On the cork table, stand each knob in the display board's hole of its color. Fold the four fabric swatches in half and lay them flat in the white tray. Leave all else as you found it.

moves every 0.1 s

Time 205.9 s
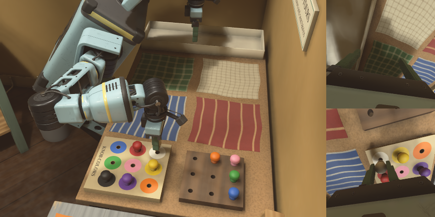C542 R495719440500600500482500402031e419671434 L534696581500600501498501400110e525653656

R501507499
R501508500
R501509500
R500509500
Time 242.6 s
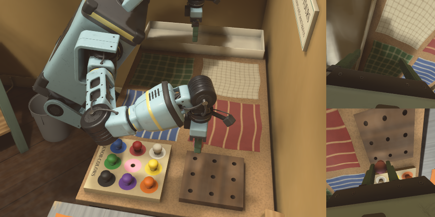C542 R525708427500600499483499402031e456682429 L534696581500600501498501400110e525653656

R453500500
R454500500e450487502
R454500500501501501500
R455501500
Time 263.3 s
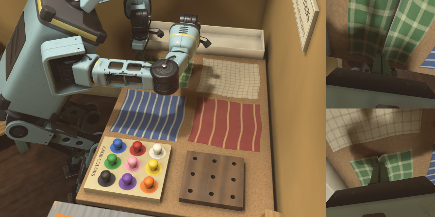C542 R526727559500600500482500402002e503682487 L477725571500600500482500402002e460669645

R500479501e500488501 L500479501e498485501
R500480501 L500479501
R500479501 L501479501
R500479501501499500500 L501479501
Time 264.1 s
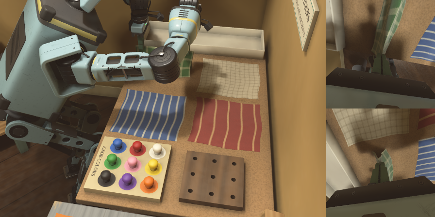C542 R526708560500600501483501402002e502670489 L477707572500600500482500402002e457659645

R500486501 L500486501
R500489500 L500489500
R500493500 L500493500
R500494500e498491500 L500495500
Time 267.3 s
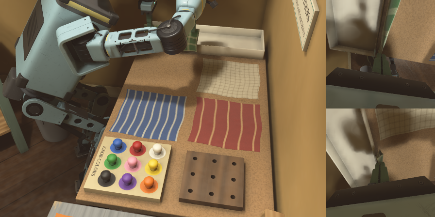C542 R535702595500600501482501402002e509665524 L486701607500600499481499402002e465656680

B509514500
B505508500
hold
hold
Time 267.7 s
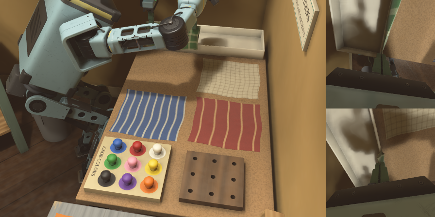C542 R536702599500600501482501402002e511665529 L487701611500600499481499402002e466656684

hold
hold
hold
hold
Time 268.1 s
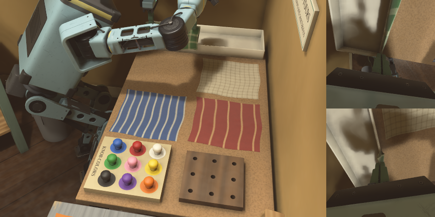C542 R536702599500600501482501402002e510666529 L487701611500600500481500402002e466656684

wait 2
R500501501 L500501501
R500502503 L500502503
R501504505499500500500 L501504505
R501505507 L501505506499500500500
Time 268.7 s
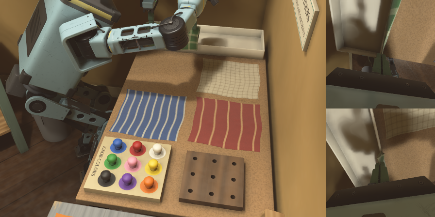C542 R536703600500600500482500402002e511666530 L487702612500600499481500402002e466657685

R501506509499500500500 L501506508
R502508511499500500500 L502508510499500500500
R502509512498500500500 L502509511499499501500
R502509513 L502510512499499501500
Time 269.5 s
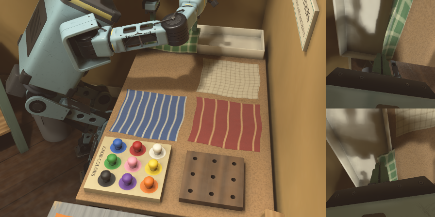C542 R538711610499600496482495402002e512669542 L489710622499600496482495402002e464664696

R502513510 L502513510498500500500
R502514510498500500500 L502513509498500500500
R502514508498500500500 L501514508498500501500
R502514508498500500500 L501514507498500501500
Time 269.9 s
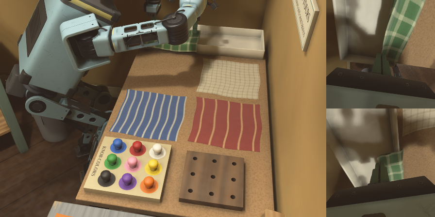C542 R539717615499600492482492402002e513671547 L489716626498600493482492402002e463668701

R501515507498500500500 L502514507497500500500
R501515508498500501500 L502515507497500500500e495509512
R502515508497500501500 L502515508497500500500
R502514509497500500500 L502514509497500500500
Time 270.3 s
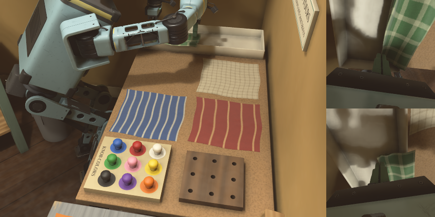C542 R539724618498599489482488402002e513674553 L490722629498599488482488402002e461673706

R502513510498500500500 L502513510498500501500
R502511512498500500500 L502511512498500501500
R502509513 L503508513
R502507515499500500500 L503506515499500500500
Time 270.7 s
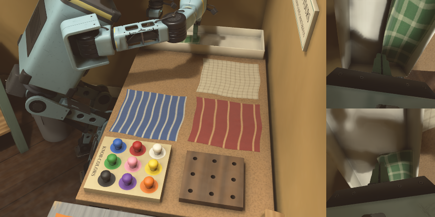C542 R540729623498599485482485403002e512677560 L491727634497599485482485403002e458677710

R503505515499500500500 L503505514499500500500
R503504513499500500500e496499520 L502504513
R502503511499500500500e496498517 L502503511499500500500
R501502509 L502502509
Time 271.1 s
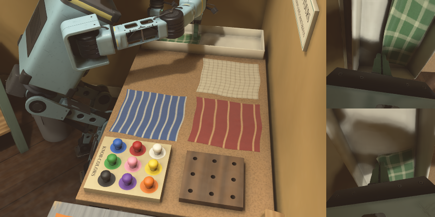C542 R541731629497599484482483403002e509677568 L492729640497599484482484403002e455679715

R501501506500500500500 L501501506
R501501504 L501501504
hold
hold
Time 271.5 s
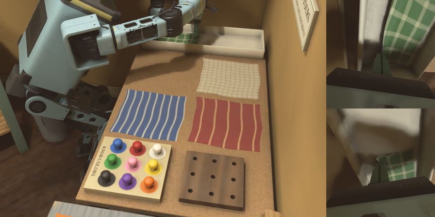C542 R541731631497599484482483403002e509677571 L492730642497599484482484403002e454680716

hold
R500500500500500500520 L500500500499500500520
hold
hold
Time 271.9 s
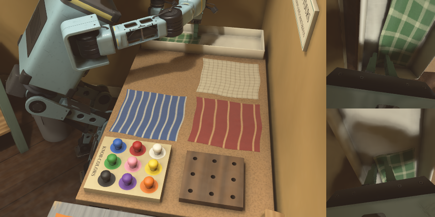C542 R542731631497599484482483403022e509677571 L492730642497598483482483403022e454680716

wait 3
R500499501 L500499501
R500498503 L501498502
R501496505 L501496504e499494500
R501494506 L501494506501499500500
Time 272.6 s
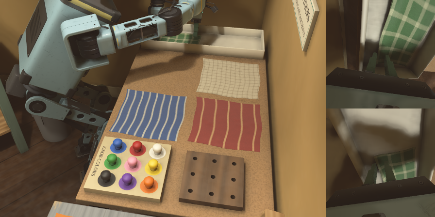C542 R542730632497599484483483403022e508677573 L493729643497599483482483403022e454679717

R501491507500500501500 L502491507
R501489507 L502488507501500500500
R501486505 L501486505
R500484501501500499503 L500484501502500500503
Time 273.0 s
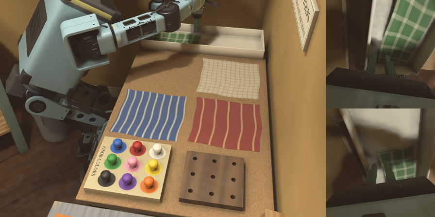C542 R542725635496599484483483403022e506675577 L493724646497599484483484403022e453676718

R499483497504500499500 L499484497504500499500
R499483494505500499503 L499484495505500499503
R499485493505500499500 L499485493505500499500
R499486493505500499503 L498486492505500499503
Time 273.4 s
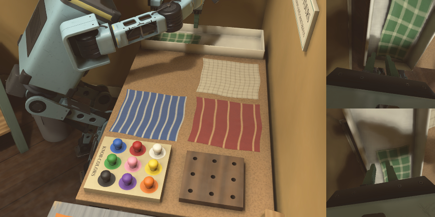C542 R542718633498599490482490402028e508671570 L493717644498600491483491402028e455671714

R499487492505500499500 L498487492505500499500
R499488493505500499500 L499488493505500499500
R499490494504500500500 L499490494504500500500
R499492495503500500500e502494488 L499492496503500500500
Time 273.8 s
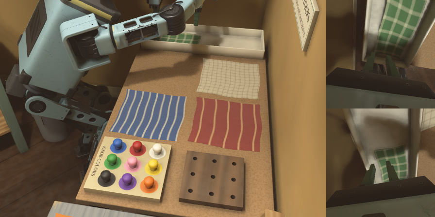C542 R541713630499600497482497402031e510670562 L492711640499600498483498402031e457666709

R499494497502500500500 L499495497e501490494
R499496498501500500503 L500497498502500500503e500492497
L500498499
hold
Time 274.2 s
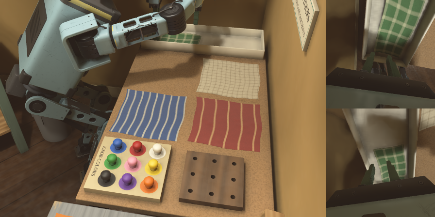C542 R541711629500600499482499402034e510667560 L492710640499600501483501402034e458663707

hold
hold
L500499500
hold
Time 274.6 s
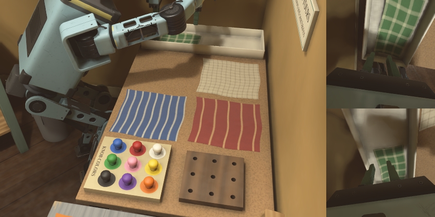C542 R541711629499600499482499402034e510668560 L492710640499600501483501402034e458663707

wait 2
B499499500
B498497500
B496493500
B494490500
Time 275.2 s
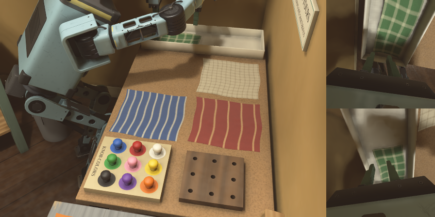C542 R541711627499600499482499402034e510668558 L492710638499600501483500402034e458663705

B492487500
B491484500
B489480500
B487478500
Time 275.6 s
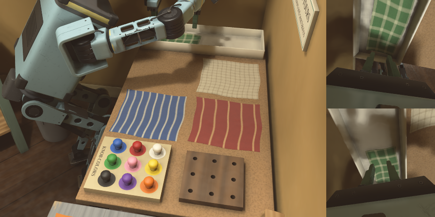C542 R539711619499600499482499402034e508668550 L490710630499600501483500402034e456663697

L500500499 B486475500
B484473500
B483471500
B482469500
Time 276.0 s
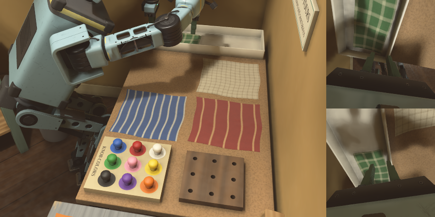C542 R536711606499600499482499402034e506668537 L487710617499600501483501402034e453663684

B480467500
B479465500
B479463500
B478462500
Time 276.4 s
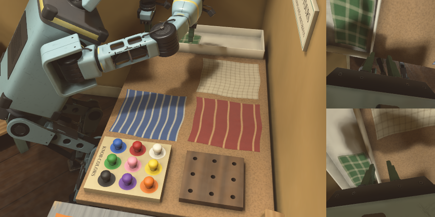C542 R532711588499600499482499402034e502668519 L483710599500600501483501402034e449663666

B478462500
B478462500
B477462500
B478462500
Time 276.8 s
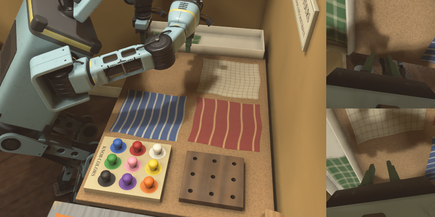C542 R528711569499600499482499402034e498668500 L480710580499600501483501402034e445663647

B478462500
B478463500
B479464500
B480466500
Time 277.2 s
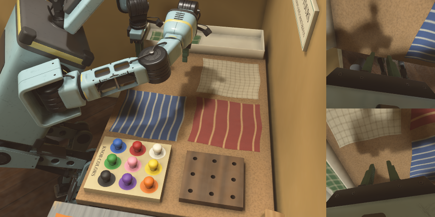C542 R524711550499600499482499402034e494668481 L475710561500600501483501402034e441663628

B481468500
B482469500
B483471500
B484473500
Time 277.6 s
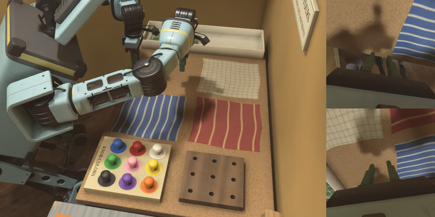C542 R521711534499600499482499402034e490668466 L472710545499600501483501402034e438663613

B486476500
B488479500
B489482500
B491484500
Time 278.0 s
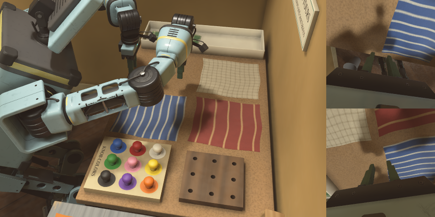C542 R519711524499600499482499402034e488668455 L470710534499600501483501402034e436663602

B493488500
B495491500
B497494500
hold
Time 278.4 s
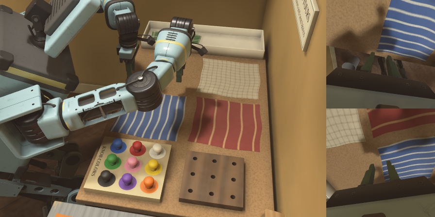C542 R518711519499600499482499402034e487668450 L469710529500600501483501402034e435663597

hold
hold
hold
hold
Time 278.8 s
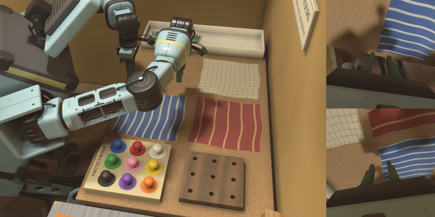C542 R518711519499600499482499402034e487668450 L469710530499600501483501402034e435663597

R500501497 L500501497
R499502494 L499502494
R498503489 L498503490
R498504485500500500503 L498505486500500500503
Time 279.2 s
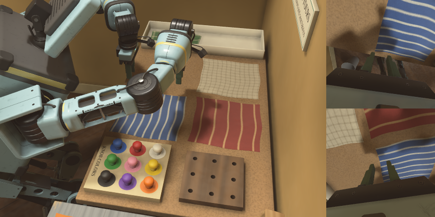C542 R517712516500600499482499402034e488668446 L469710527500600501483501402034e436663595

R498506480 L497507481
R497508476500500500503 L496507478500500500503
R496509471 L495509473
R495510468500500500505 L495510470499500500505
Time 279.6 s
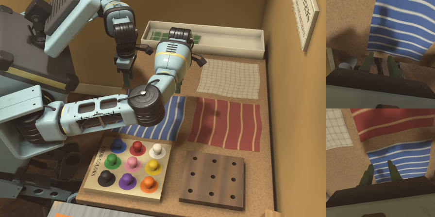C542 R516715506500600499482499402040e490671435 L467714517500600501483501402040e440664588

R495510468e499504465 L495511470
R496511469e497504465 L495512472
R496513474 L495514476
R497516479500500500500 L497515480e506503484
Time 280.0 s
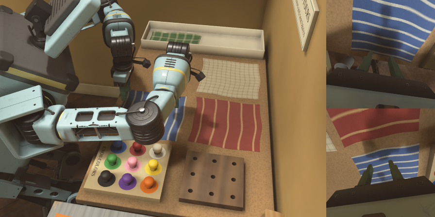C542 R514720492500600500482500402045e489673420 L465719505500600500483500402045e445667578

R499517487 L498516487
R499515493 L499515493
R499511497 L499512497
R500508499 L500508500
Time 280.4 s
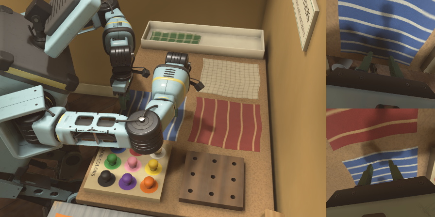C542 R513727488500600500482500402045e489677416 L465726501500600500483500402045e446669575

hold
hold
R500500500 L500500500
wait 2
R500501500 L500501500
R501502501 L500502500
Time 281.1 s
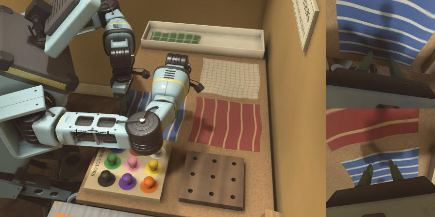C542 R513728488500600500482500402045e489677416 L465727501500600500483500402045e446670575

R501504501 L500504501
R500506501 L500505501
R500508502 L501507501
R500509502 L501508501500501499500
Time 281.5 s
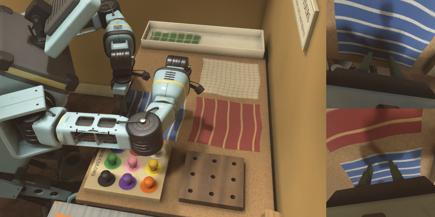C542 R514731489500600500482500402045e489678416 L465729501500600500483500402045e447671575

R501509501501501501500 L501509501
R501508501 L501509501
R500507500500500500500 L500508500
R500507500 L500506500
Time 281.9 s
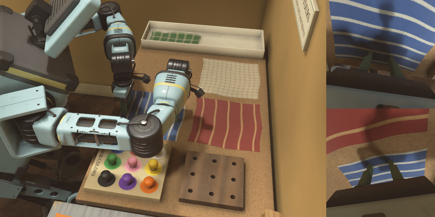C542 R514734489499600500482500402045e489681416 L465733502500600500482500402045e447673576

R500505500 L500504500
R500503500 L500504500
hold
hold
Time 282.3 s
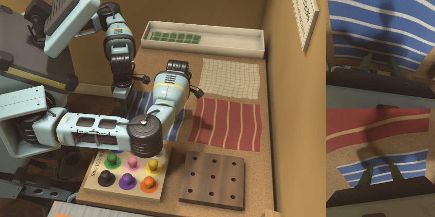C542 R514735489500600500482500402045e489681417 L465733502501600501482501402045e447673576

R500504500500500500495 L500504500499500501495
hold
hold
hold
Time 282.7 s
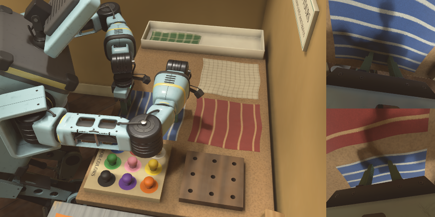C542 R514735489500600499482499402041e489681417 L465733502500600500482500402041e447674576

R500503501501500501494 L500504499499500500494
hold
hold
hold
R500504501501500500495 L500504499499500500495
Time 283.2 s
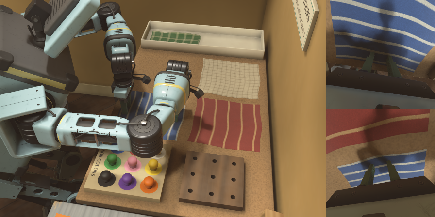C542 R514735489500600500482500402035e489681417 L465733502500600500482500402036e447674576

hold
hold
hold
R500504501500500500494 L500504498499500500493
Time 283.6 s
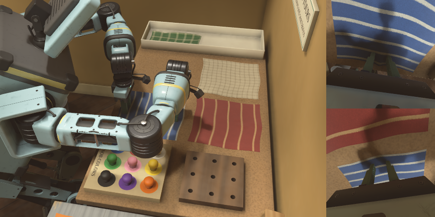C542 R514735489500600500482500402026e489681416 L465733502501600500482500402026e447674576

hold
hold
hold
R500503501501500501495 L500504499499500501495
hold
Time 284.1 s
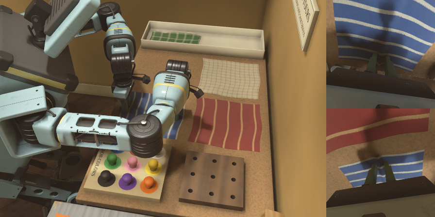C542 R514735489500600500482500402021e489681417 L465733502500600500482500402022e447674576

hold
hold
R500503500500499500494 L500504499500500500494
hold
